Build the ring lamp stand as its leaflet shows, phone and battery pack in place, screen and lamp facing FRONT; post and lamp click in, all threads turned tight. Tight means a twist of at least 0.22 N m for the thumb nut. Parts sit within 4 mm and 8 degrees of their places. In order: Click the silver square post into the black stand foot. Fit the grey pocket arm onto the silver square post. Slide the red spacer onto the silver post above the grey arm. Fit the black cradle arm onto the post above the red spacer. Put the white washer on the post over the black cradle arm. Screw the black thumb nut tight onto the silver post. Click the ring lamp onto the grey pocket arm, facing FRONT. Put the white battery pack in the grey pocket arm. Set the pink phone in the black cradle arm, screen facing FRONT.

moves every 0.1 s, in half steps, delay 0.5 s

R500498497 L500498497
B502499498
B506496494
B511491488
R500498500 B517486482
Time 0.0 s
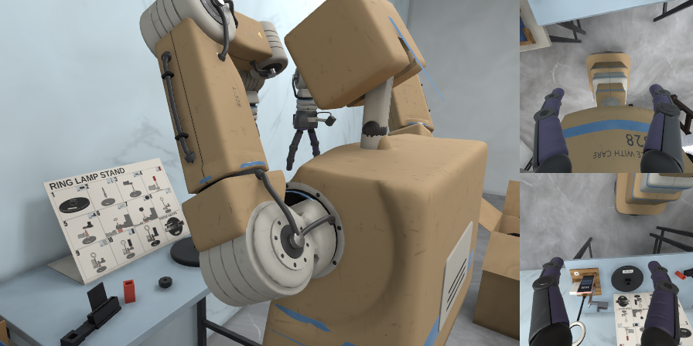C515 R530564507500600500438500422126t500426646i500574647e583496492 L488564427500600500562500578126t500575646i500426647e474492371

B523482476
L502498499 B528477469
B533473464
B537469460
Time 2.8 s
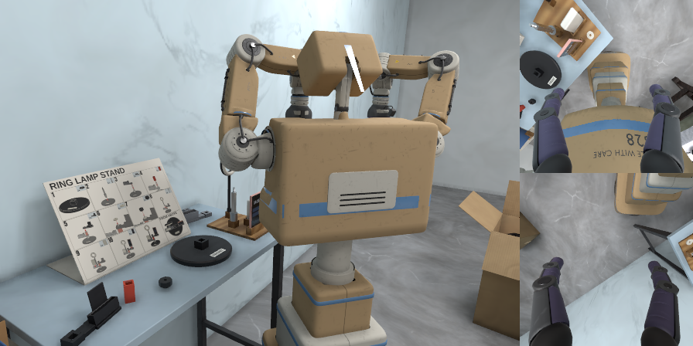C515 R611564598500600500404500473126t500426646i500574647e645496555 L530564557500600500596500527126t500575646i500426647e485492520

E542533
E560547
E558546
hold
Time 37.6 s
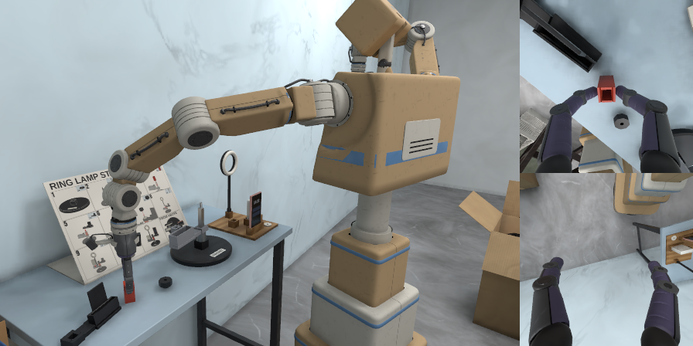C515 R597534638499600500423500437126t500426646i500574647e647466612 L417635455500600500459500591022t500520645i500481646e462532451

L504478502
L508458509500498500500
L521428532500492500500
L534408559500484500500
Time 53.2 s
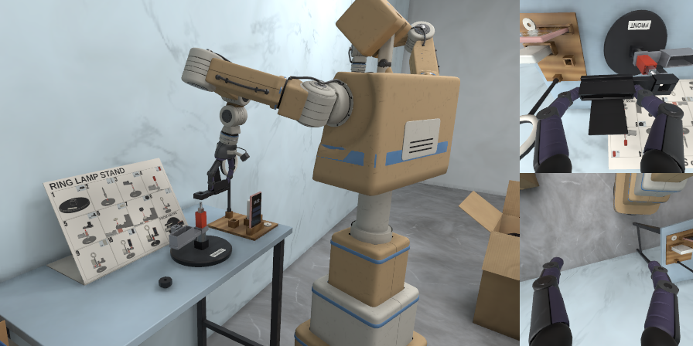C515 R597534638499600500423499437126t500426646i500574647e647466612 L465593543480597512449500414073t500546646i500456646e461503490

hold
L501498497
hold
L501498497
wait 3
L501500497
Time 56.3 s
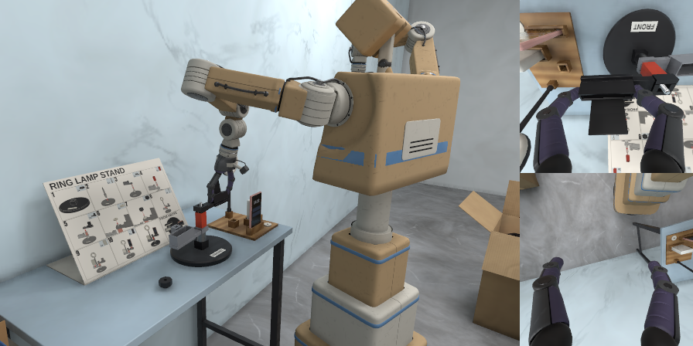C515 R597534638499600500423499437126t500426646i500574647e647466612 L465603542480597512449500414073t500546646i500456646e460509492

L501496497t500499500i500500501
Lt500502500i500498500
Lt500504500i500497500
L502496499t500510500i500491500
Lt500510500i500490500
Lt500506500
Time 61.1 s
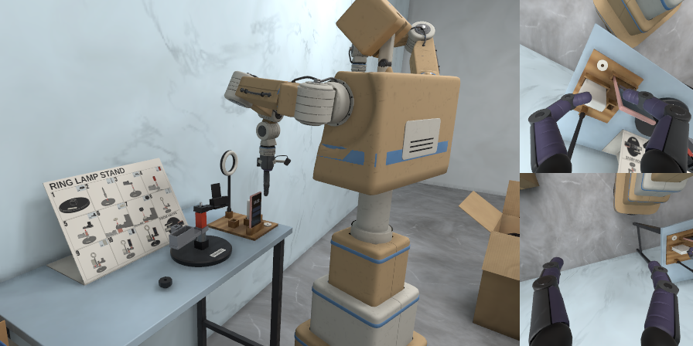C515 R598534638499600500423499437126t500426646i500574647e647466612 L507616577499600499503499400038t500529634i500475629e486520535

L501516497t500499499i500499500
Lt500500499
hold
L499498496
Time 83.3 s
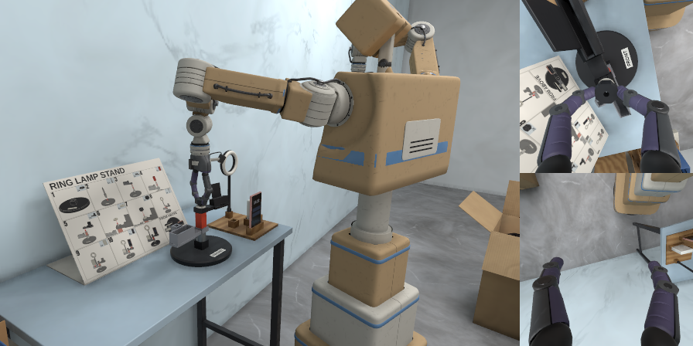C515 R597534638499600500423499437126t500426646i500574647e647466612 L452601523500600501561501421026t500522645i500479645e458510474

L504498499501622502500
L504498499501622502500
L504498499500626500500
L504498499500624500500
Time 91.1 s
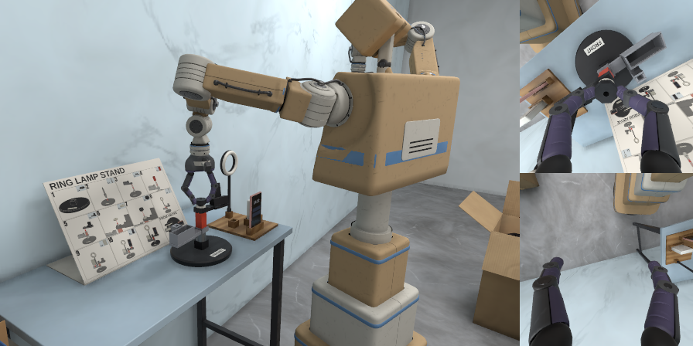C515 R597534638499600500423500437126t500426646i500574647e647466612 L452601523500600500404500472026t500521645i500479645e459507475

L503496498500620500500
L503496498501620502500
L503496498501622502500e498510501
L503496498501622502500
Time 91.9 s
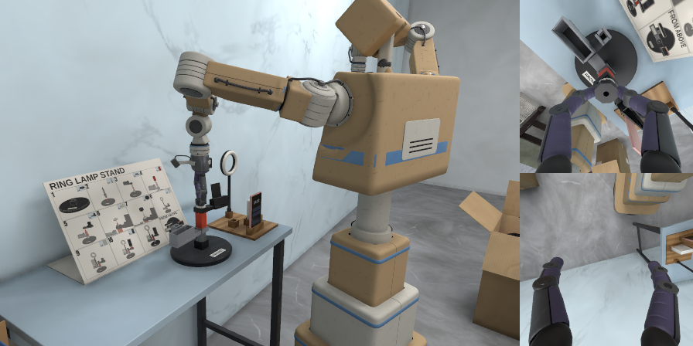C515 R597534638499600500423499437126t500426646i500574647e647466612 L452601523500600501485499599026t500521645i500479645e459507475

L503496498501618502500
L503496498500598500500
L502496499500572500500
L502496499500538500500
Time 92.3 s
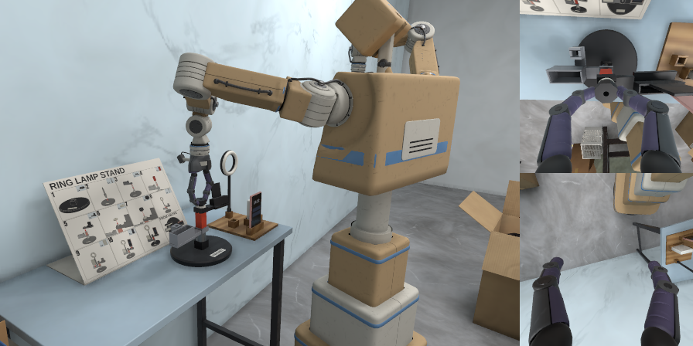C515 R597534638499600500423500437126t500426646i500574647e647466612 L452601523500600500565500576026t500521645i500479645e459507475

hold
L503496498500502500500
hold
Lt500474488i500540479
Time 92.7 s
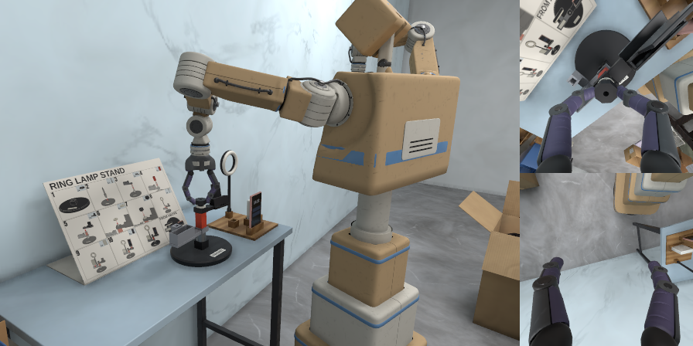C515 R597534638499600500423500437126t500426646i500574647e647466612 L452601523500600500598500518026t500521644i500479645e459506475

L502494499t500491497i500515495
Lt500501500i500499500
L503494498500498500500t500503500i500497500
L503494498500492500500t500504500i500496500
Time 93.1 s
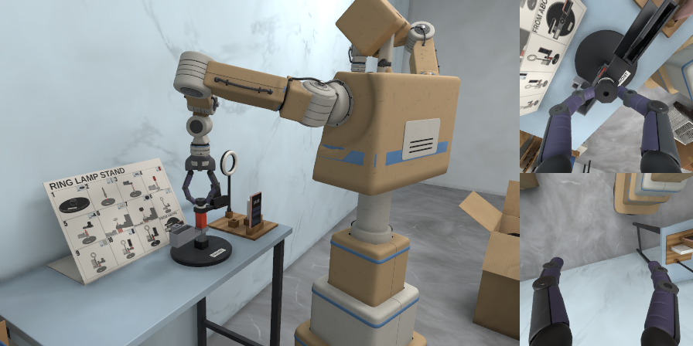C515 R597534638499600500423500437126t500426646i500574647e647466612 L452601523500600500599500511026t500521645i500478646e459506475

L502496499500464500500
L502498499500430500500
L502500499500400500500t500501500i500498500
L503498501500382500500t500502500i500498500
L502498499500376500500t500502501i500498500e498508501
L503496498500374500500t500502501
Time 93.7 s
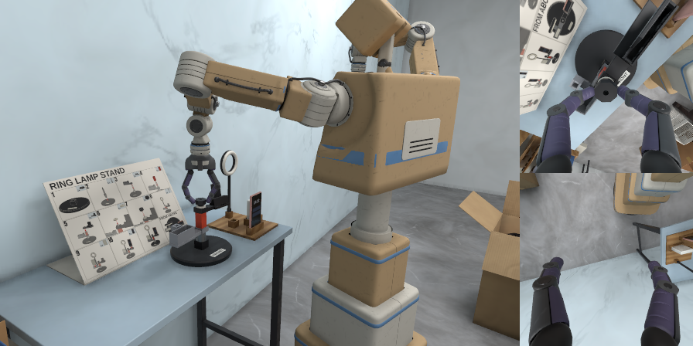C515 R597534638499600500423499437126t500426646i500574647e647466612 L452600523500600500599500516034t500525645i500475646e459506475

L503496498500376500500
L503498498500374500500t500501500i500499500
L502498499500374500500e500504507
L502498499500372500500
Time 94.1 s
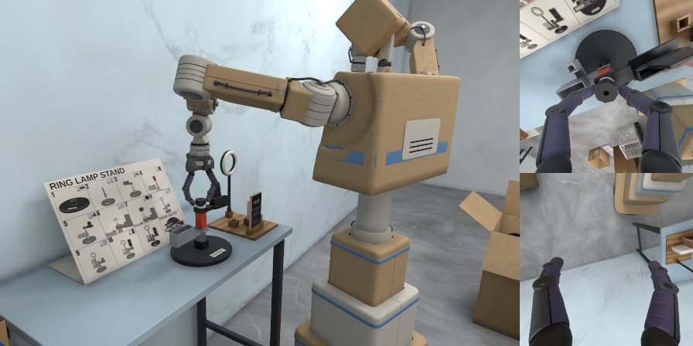C515 R597534638499600500423499437126t500426646i500574647e647466612 L452601523500600500564500577038t500527645i500473646e458509475

L503496501500374500500
L502496499500374500500
L502496499500374500500e501496509
L502498499500376500500
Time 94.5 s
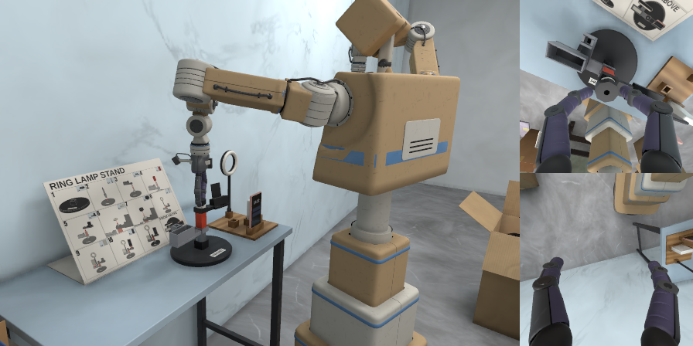C515 R597534638499600500423499437126t500426646i500574647e647466612 L452601523500600500482500598041t500529646i500472646e458510474

L503496501500376500500
L503498498500372500500e500504507
L503498498499372498500e501492509
L502496499500376500500
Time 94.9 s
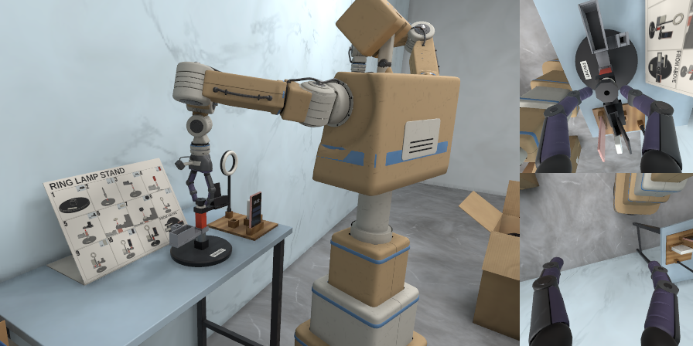C515 R597534638499600500423499437126t500426646i500574647e647466612 L452601523500600501412500548042t500529646i500471646e458511473

L502496499500374500500
L502498499500376500500e498508501
L502498499500376500500e499496503
L503496501500376500500
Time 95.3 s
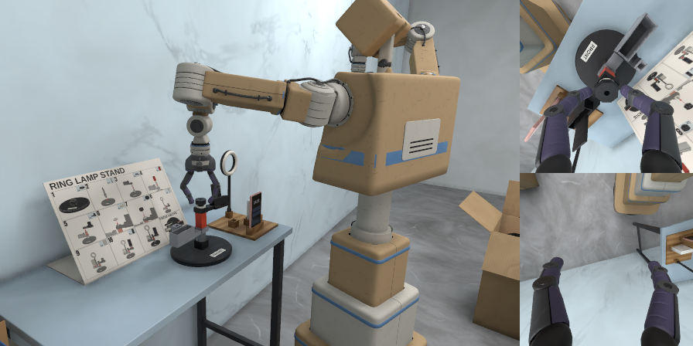C515 R597534638499600500423499437126t500426646i500574647e647466612 L452601523500600500407500463042t500529646i500471646e458511474

L503496501500376500500e499498503
L503498498500378500500t500497500i500503500
L503496498500388500500t500491498i500513497e501496504
L502496499500406500500t500496500i500504500
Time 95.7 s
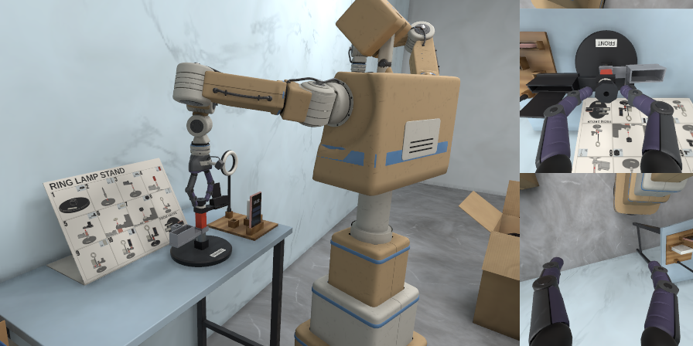C515 R597534638499600500423499437126t500426646i500574647e647466612 L452601523500600500470500405042t500529646i500471646e458511474

L502496499500444500500t500497501i500499501
L503498498500478500500t500496500i500507499
Lt500480493i500530488
Lt500468483i500547473
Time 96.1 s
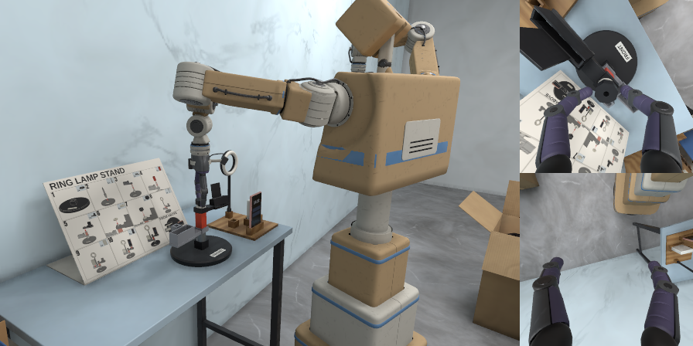C515 R597534638499600500423499437126t500426646i500574647e647466612 L452601523500600500553500415039t500528646i500472646e458511474

Lt500466480i500549468
L502496499501506502500t500465481i500549468
L502496499501536502500e502490506
L502496499500570500500
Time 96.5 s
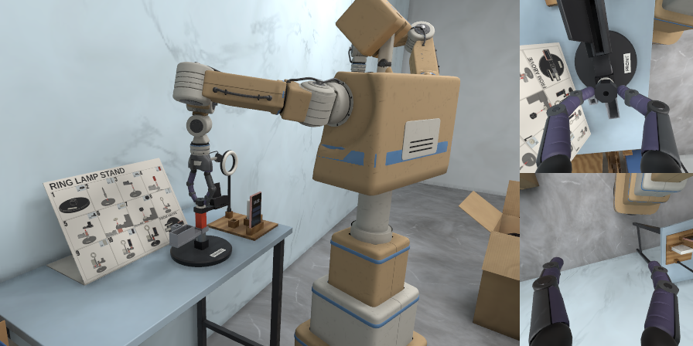C515 R597534638499600500423499437126t500426646i500574647e647466612 L452601523500600500579500438030t500523646i500476646e458511474

L502496499500602500500
L502496499500616500500
L502496499500622500500e502488511
L503496501500626500500
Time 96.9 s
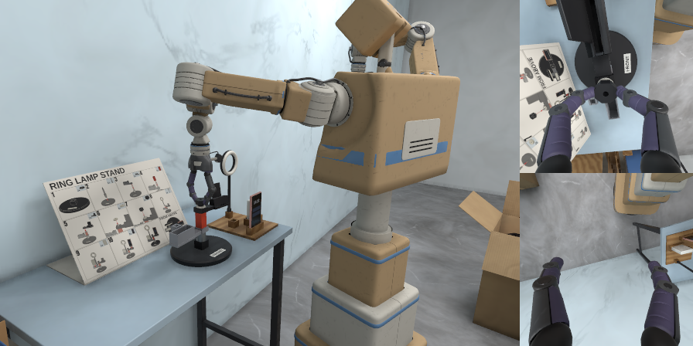C515 R597534638499600500423500437126t500426646i500574647e647466612 L452601523500600500576501436026t500521645i500478646e458511474

L503496501500626500500
L503496501500626500500e502488511
L503496501500624500500
L504496499501626502500e501498504
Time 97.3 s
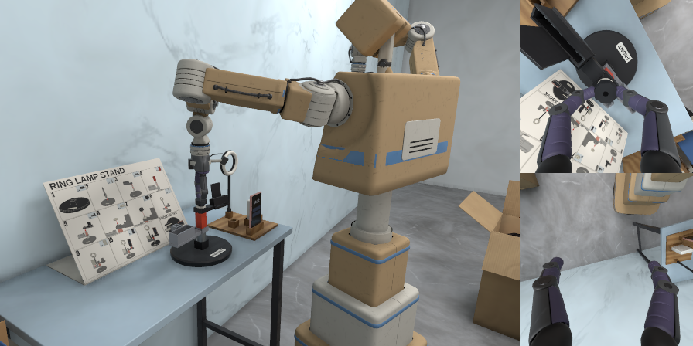C515 R597534638499600500423499437126t500426646i500574647e647466612 L452601523500600500515500401026t500521645i500478646e458509474

L504496499501626502500
L504496499500628500500
L504496499498624501500
L504496499499624503500e500502507
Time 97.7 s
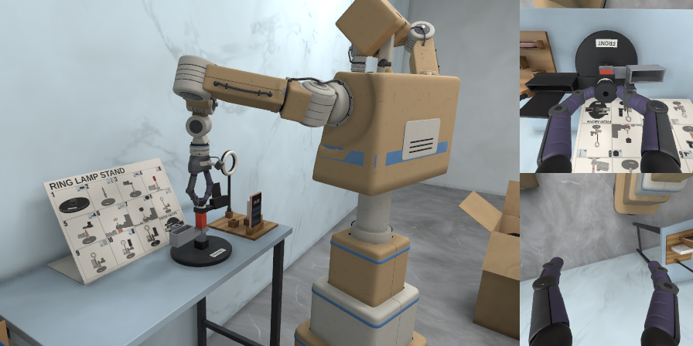C515 R597534637499600500423500437126t500426646i500574647e647466612 L452601523500600500433500426026t500521645i500478646e459507475

L504496499501626502500
L506496498500626500500
L506496498500628500500e499502503
L506496498500626500500
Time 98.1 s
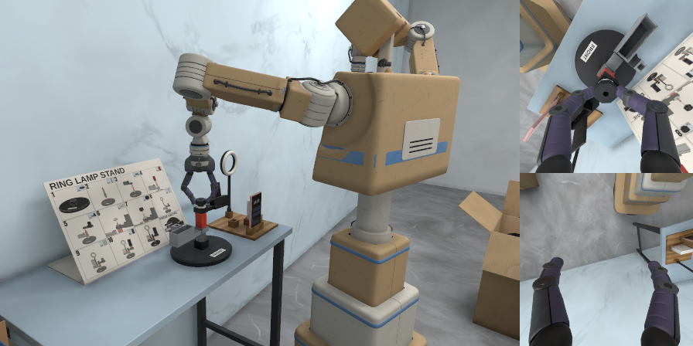C515 R597534638499600500423500437126t500426646i500574647e647466612 L452601523500600500400500505026t500521645i500478646e459506475

L505496497500626500500
L505496497500624500500e498506501
L505496497501626502500
L503496498501624502500
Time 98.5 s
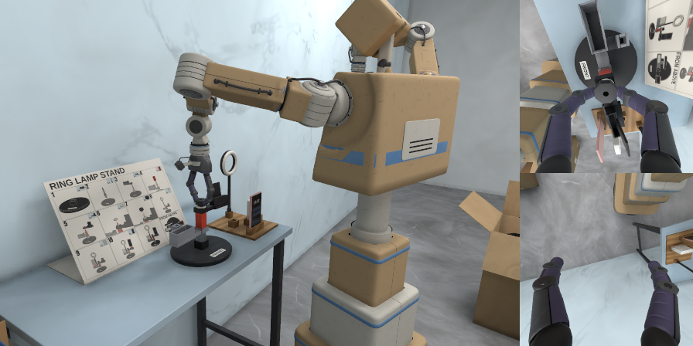C515 R597534638499600500423500437126t500426646i500574647e647466612 L452601523500600500440500580026t500521645i500478646e459507475

L503496498500628500500
L503496498500626500500e500502507
L503496498500612500500
L502496496500596500500
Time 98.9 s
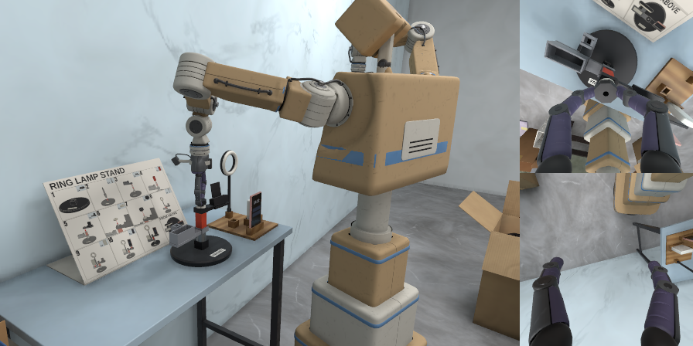C515 R597534638499600500423500437126t500426646i500574647e647466612 L452601523500600500523500597026t500521645i500478646e458508475

L502496496500560500500
hold
hold
hold
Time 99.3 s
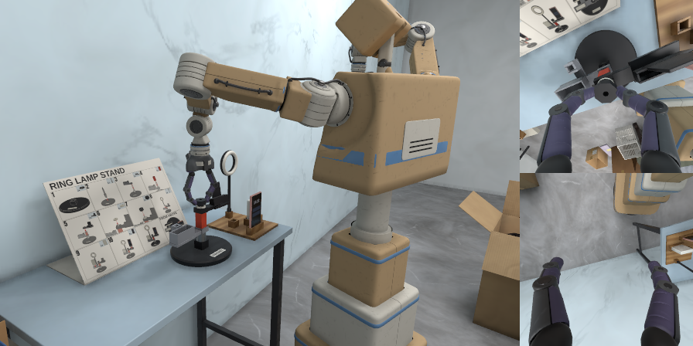C515 R597534638499600500423499437126t500426646i500574647e647466612 L452601523500600500589500545026t500521645i500478646e458507475

L502494499t500482493i500529488
Lt500499500i500501500
L502494499500498500500t500502500i500498500
L503496498500492500500t500504500i500496500
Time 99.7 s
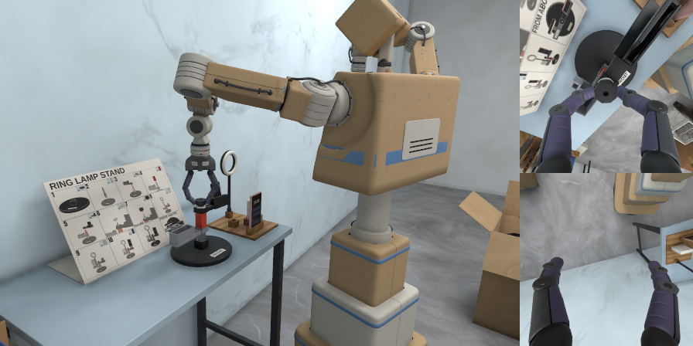C515 R597534638499600500423499437126t500426646i500574647e647466612 L452601523500600500599500511026t500521645i500478646e459507475

L503498498500464500500i500497500
L502498499500430500500t500502500
L502498499500400500500
L502498499500382500500i500499500
L502498499500376500500e498506501
L502496499500376500500t500502500i500498500
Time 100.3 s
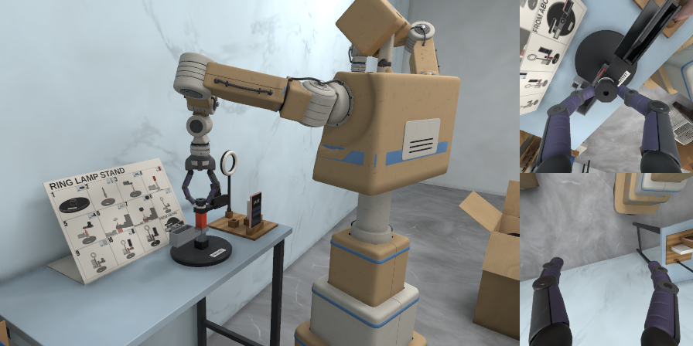C515 R597534638499600500423499437126t500426646i500574647e647466612 L452601523500600500599500516033t500524645i500475646e459507475

L502496499500374500500t500503500
L503498498500376500500
L502498499500372500500t500502501i500499500
L502498499500372500500e499506503
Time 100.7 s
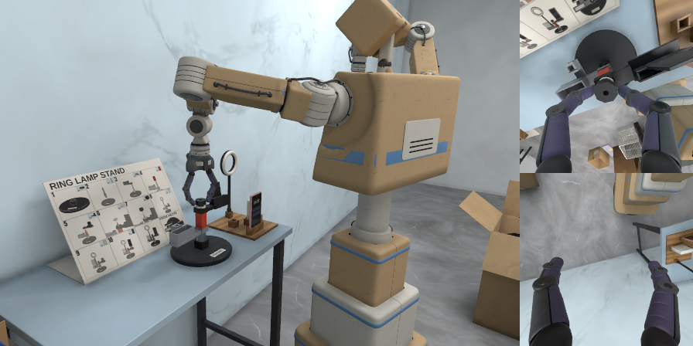C515 R597534638499600500423499437126t500426646i500574647e647466612 L452601523500600500565500576036t500526645i500473646e458509474

L502496499500376500500
L503496498500378500500e501494504
L503496498500372500500
L503496501500374500500
